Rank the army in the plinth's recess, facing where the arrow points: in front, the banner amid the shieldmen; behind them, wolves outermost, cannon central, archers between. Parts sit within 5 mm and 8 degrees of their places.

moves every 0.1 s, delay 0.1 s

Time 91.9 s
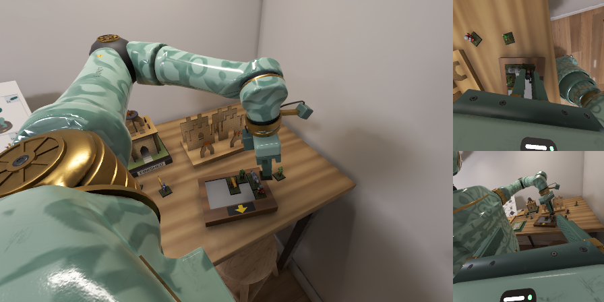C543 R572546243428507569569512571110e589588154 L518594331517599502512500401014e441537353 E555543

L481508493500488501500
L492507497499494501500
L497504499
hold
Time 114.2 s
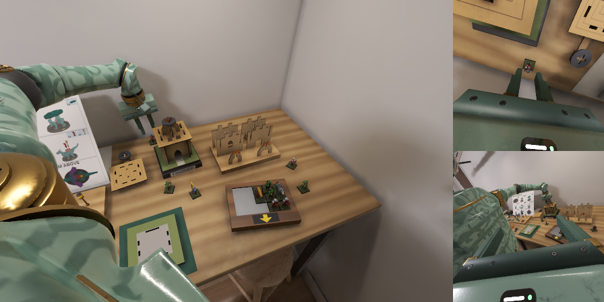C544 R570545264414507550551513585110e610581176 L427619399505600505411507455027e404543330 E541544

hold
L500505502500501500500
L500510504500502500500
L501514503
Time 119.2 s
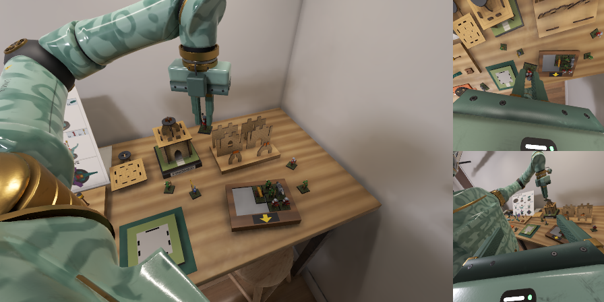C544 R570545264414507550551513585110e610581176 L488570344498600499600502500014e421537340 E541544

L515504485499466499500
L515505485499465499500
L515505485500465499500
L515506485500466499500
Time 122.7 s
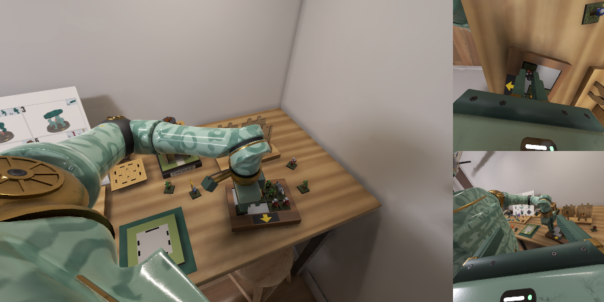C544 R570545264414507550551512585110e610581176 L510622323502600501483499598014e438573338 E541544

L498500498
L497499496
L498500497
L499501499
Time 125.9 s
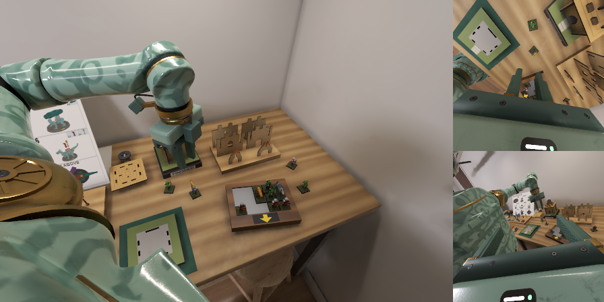C544 R570545264414507550551512585110e610581176 L469590336502600500557499582027e397538324 E541544

L456499516501525502500
L462500513500522501500
L472500509500516501500
L482499506501511501500
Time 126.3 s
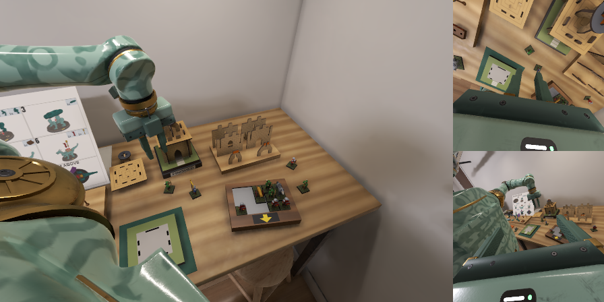C544 R570545264414507550551512585110e610581176 L453590342500600500580500560027e388527311 E541544

L491499504
L497500501500501500500
hold
hold
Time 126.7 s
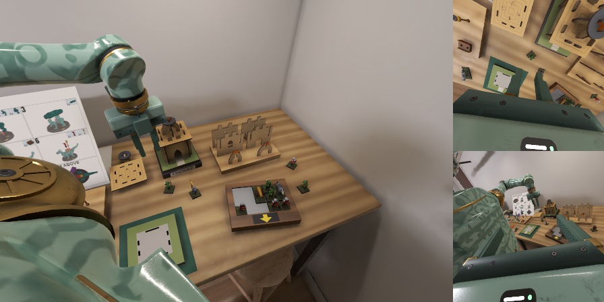C544 R570545264414507550551512585110e610581176 L451590343500600500583500556027e387526309 E541544

hold
B498496502
B495488505
B491479509
B488471513
B485465516
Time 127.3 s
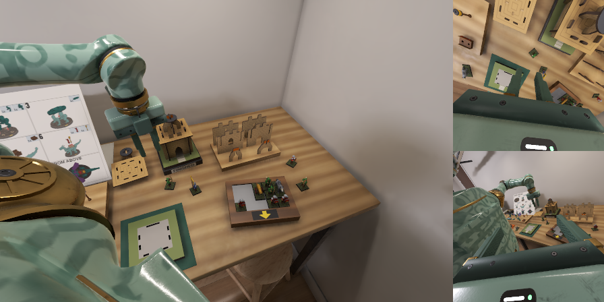C544 R570545264414507550551513585110e611580174 L451590343500600500583500556027e388526306 E541544

L500499499 B484461517
B483458518
B482457519
B482457519
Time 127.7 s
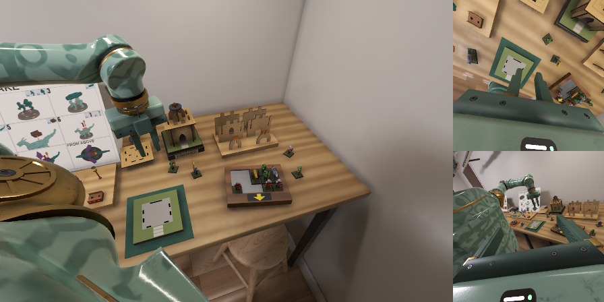C544 R570545264414507550551513585110e612581174 L451590343500600500583500556027e388526305 E541544

B484461517
B485464516
B488471513
B491479510
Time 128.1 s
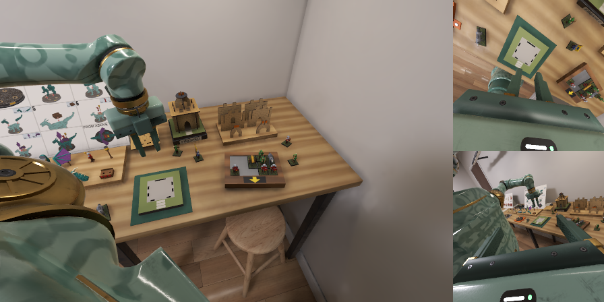C544 R570545264414507550551512585110e611581175 L451590343500600500583500556027e387526307 E541544

B494487506
hold
hold
B500500500
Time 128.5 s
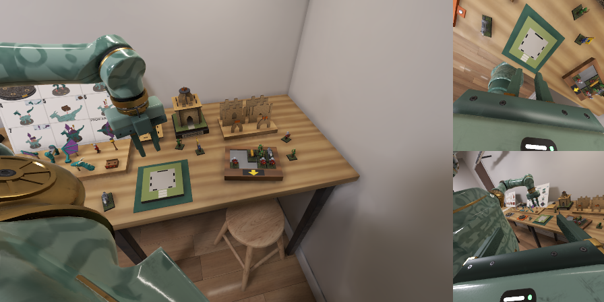C544 R570545264414507550551512585110e610581176 L451590343500600500583500556027e387526309 E541544

L500498500
L500495498
L498495499
L493498499
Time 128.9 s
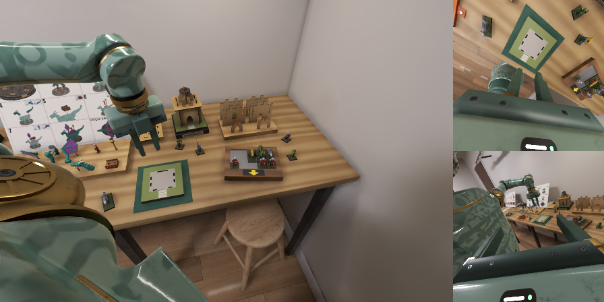C544 R570545264414507550551512585110e610581176 L451589343500600500583500556027e387526308 E541544

L475500494
L456502488
L447506485
L446512486e488486450
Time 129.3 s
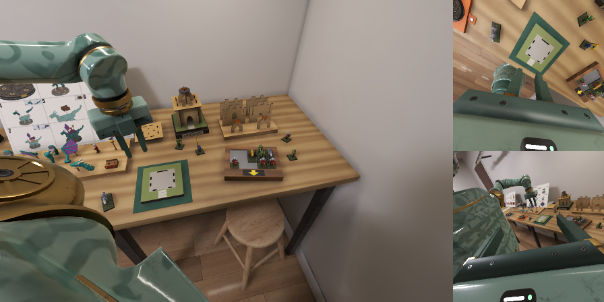C544 R570545264414507550551512585110e610581176 L437590339501600500583499556027e381518292 E541544

L449520487500501501500e492493459
L452526488e495497468
L458533490
L466539491
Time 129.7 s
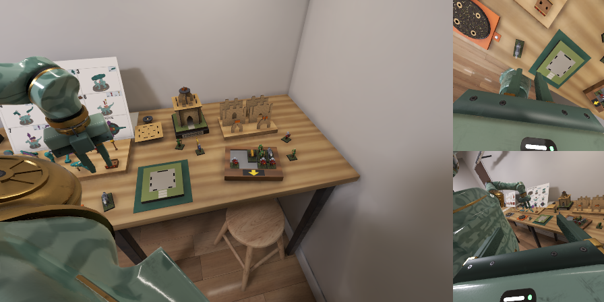C544 R570545264414507550551512585110e610581176 L416600334501600500583499555027e379516277 E541544

L477539494
L486536497
L493529498
L497520499
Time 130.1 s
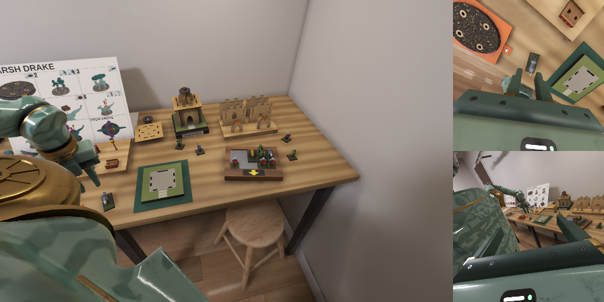C544 R570545264414507550551513585110e610581176 L407616331500600500583500555027e378521279 E541544

L500509500e499507504
L500502500
hold
hold
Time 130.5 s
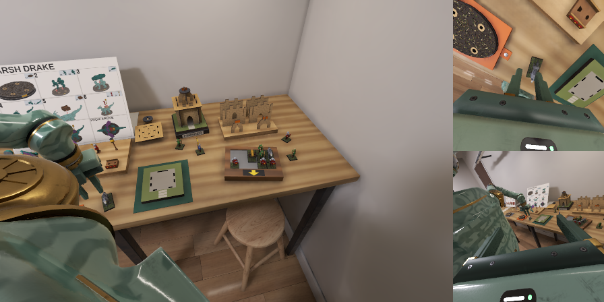C544 R570545264414507550551512585110e610581176 L407620331500600500583500555027e378522280 E541544

hold
L505499501499501500500
L510500501499502500500
L511500501500502500500
L509501501500502500500
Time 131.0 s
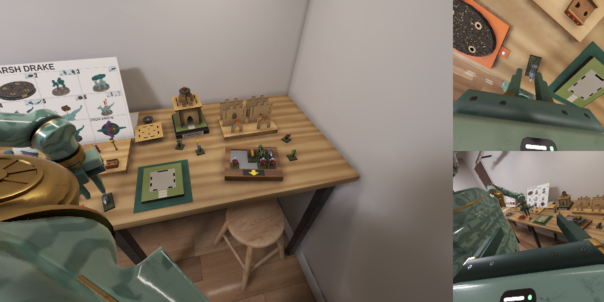C544 R570545264414507550551513585110e610581176 L409620332500600499584500554027e378523283 E541544

L505507501
L501514500
L500515500
L500512500
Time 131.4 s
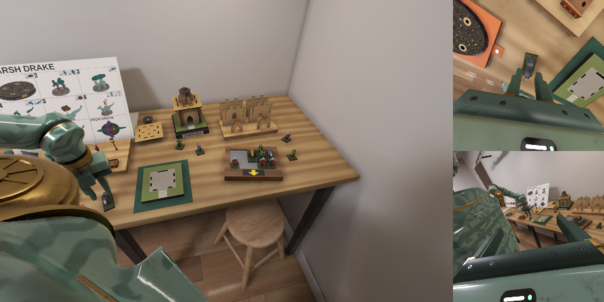C544 R570545264414507550551512585110e610581176 L411624332500600499585500553027e378525286 E541544

L500510500
L500509500
L500506500
L500503500
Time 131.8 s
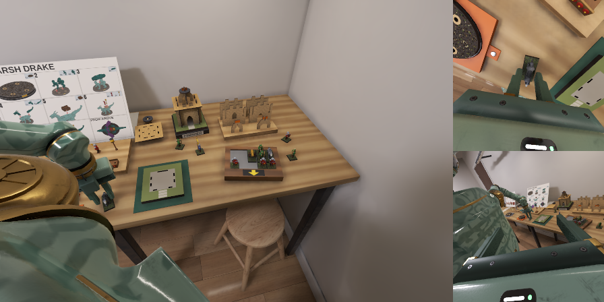C544 R570545264414507550551512585110e610581176 L411629332500600499585500553027e378527288 E541544

hold
hold
L500500500500500500483
hold
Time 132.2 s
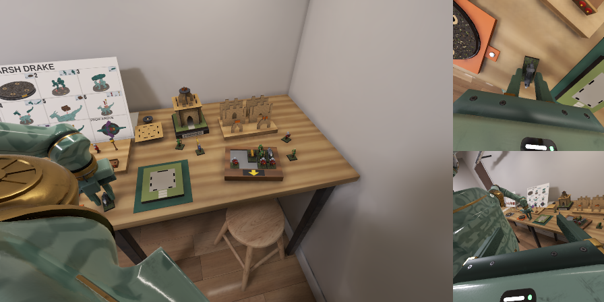C544 R570545264414507550551512585110e610581176 L411629332500600499585500553027e378527289 E541544

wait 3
L500499499500500500496
hold
L499500500
hold
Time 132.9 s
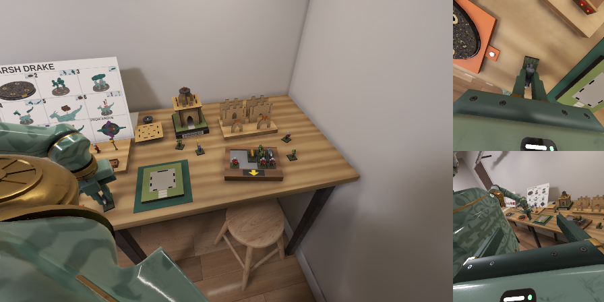C544 R570545264414507550551512585110e610581176 L411629332500600499585500553013e378527289 E541544

L500498500500500500508
L500490500
L501481500e498494489
L506478502500501500500e499495491
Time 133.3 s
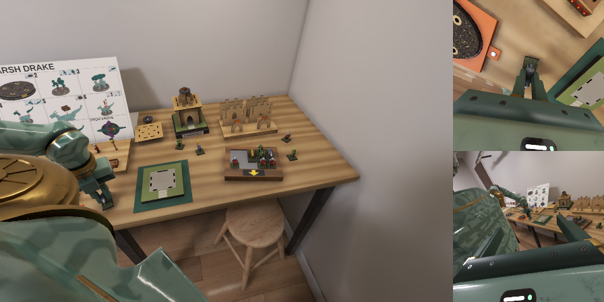C544 R570545264414507550551512585110e610581176 L411625332500600499585500553014e378525286 E541544

L514479506500503500500
L529479514500505500500
L544480520500507500500
L553484524500509500500
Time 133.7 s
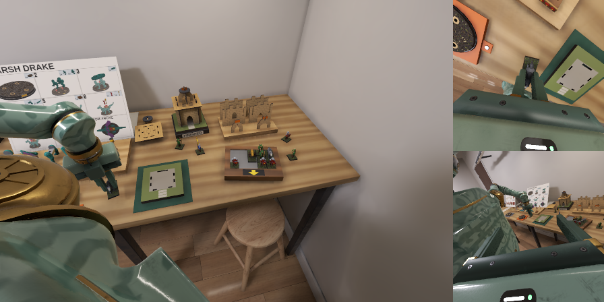C544 R570545264414507550551512585110e610580176 L423616338500600500589501547014e380525293 E541544

L555488526500510500500
L557490526500510499500
L557492526500510499500
L557494526500509500500
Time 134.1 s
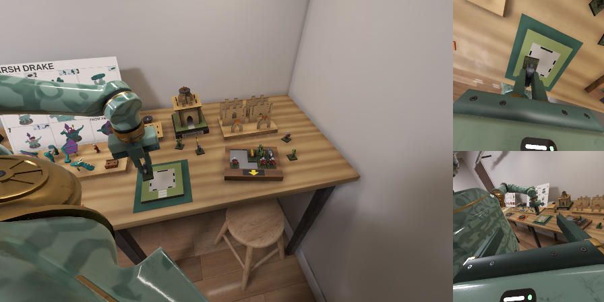C544 R570545264414507550551512585110e610580176 L447611349500600499595501533014e389533313 E541544

L557495526500509500500
L558496526500510499500
L557497526501510499500e546524537
L557499526501510500500e551518534
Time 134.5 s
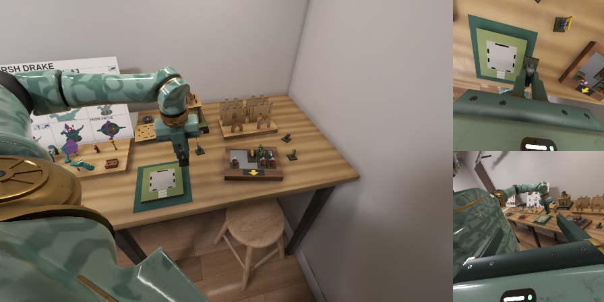C544 R570545264414507550551512585110e610580176 L472610361500600498598501519014e407546332 E541544

L557499526501510500500e554513530
L556501526501510500500
L553503525501509500500
L536504517501506499500
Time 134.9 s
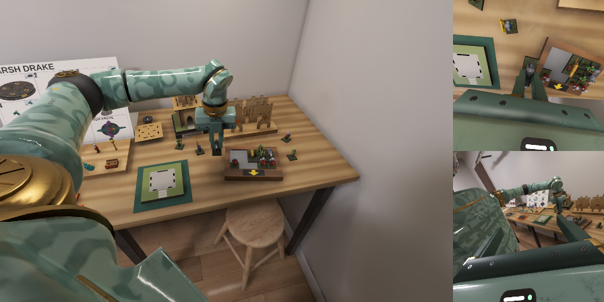C544 R570545264414507550551513585110e610581176 L497611372499600498600501504014e431551343 E541544

L517503508501503499500
L504502503
L500501501
hold
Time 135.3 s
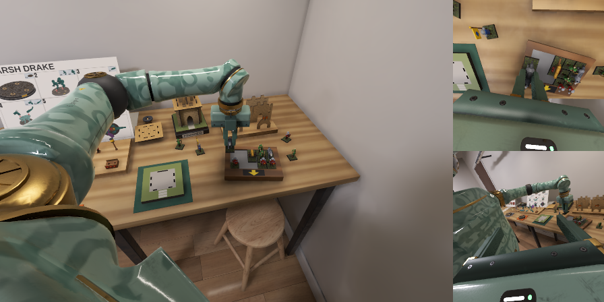C544 R570545264414507550551512585110e610581176 L502612374500600499600500501014e436552344 E541544

hold
hold
hold
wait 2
L505499501500501500500
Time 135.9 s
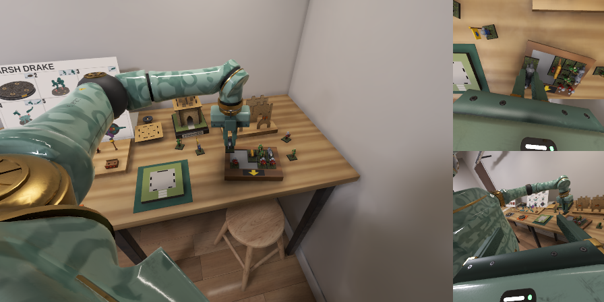C544 R570545264414507550551513585110e610581176 L501612374500600499600500501014e436552344 E541544

L510498502
L511498502
L509498501
L505499500
